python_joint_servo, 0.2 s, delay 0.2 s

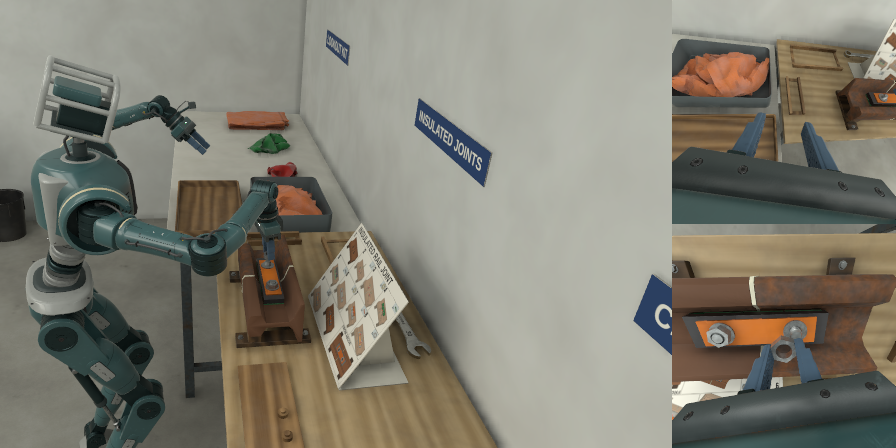R joints 85 45 -76 94 -96 97 -132, 513 -222 168, 10 2 -99, 0 100 2, 29. L joints 71 88 -43 125 -85 66 15, 440 309 320, 67 -32 -67, -43 -90 0, 50. Torso joints 395. Base. Camera 17 -1610 1018, 41 80 -45, 91 -41 9
right.servo_j([1.492, 0.784, -1.319, 1.647, -1.678, 1.686, -2.301])
right.gripper.move(0.029)
left.servo_j([1.244, 1.535, -0.756, 2.182, -1.492, 1.153, 0.262])
left.gripper.move(0.050)
torso.move(0.395)
base.move(0.000, 0.000, 0.000)

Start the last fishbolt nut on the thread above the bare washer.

right.servo_j([1.486, 0.678, -1.347, 1.514, -1.638, 1.732, -2.484])
right.gripper.move(0.017)
left.servo_j([1.244, 1.536, -0.756, 2.182, -1.490, 1.152, 0.261])
